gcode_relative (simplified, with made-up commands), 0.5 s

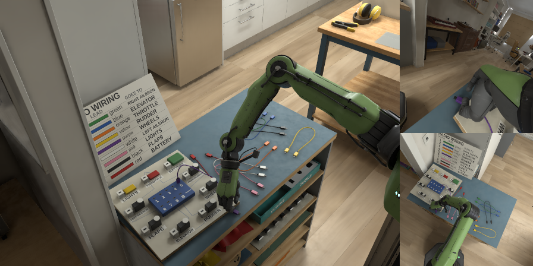R 414 -368 911, -6 19 -98, 74 66 8, 8, tips 18 31 106, 18 63 107, 6 43 74, -10 40 66. Base. Camera 824 313 1941, -30 -69 -66, -90 44 -4

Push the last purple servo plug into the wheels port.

G91 G1 X-2.2 Y2.6 Z-10.0 A-0.8 B0.6 C-4.0 S7.4
